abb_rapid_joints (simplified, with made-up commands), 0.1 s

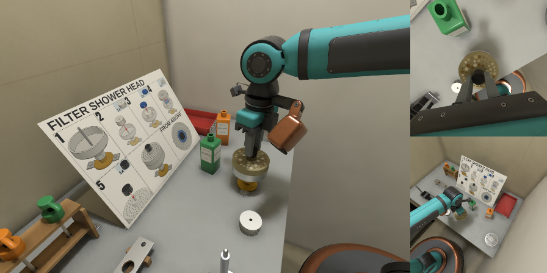R joints 2 -12 114 0 78 -166, 526 -18 135, 0 0 -100, -28 -96 0, 26. Camera 430 411 458, 41 -73 -56, -88 -48 -1
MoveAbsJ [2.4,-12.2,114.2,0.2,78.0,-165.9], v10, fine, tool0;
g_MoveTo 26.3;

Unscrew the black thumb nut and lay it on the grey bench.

MoveAbsJ [2.4,-12.2,113.9,0.2,78.3,-167.8], v20, fine, tool0;
g_MoveTo 0.0;
